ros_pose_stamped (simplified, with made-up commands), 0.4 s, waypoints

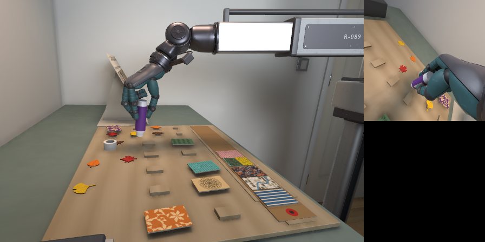R 775 -186 967, 0 0 -100, 99 13 0, 19, tips 16 28 122, 24 62 123, 6 62 123, -8 28 68, -17 30 59. Base. Camera 880 365 1100, -37 -89 -26, -93 36 5
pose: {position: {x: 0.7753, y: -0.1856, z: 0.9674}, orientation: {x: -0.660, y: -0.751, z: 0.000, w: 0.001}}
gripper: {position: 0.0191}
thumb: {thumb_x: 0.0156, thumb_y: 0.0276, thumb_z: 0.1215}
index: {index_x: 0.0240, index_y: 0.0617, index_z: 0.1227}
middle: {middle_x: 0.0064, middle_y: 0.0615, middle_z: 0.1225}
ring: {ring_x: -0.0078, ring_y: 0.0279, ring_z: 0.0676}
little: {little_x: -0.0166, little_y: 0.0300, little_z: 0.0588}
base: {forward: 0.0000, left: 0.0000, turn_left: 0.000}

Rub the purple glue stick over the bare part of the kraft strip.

pose: {position: {x: 0.6843, y: -0.1713, z: 0.9674}, orientation: {x: -0.543, y: -0.840, z: -0.003, w: 0.004}}
gripper: {position: 0.0045}
thumb: {thumb_x: 0.0175, thumb_y: 0.0474, thumb_z: 0.1146}
index: {index_x: 0.0218, index_y: 0.0518, index_z: 0.1197}
middle: {middle_x: 0.0057, middle_y: 0.0515, middle_z: 0.1185}
ring: {ring_x: -0.0079, ring_y: 0.0275, ring_z: 0.0654}
little: {little_x: -0.0161, little_y: 0.0300, little_z: 0.0581}
base: {forward: 0.0001, left: 0.0005, turn_left: 0.000}
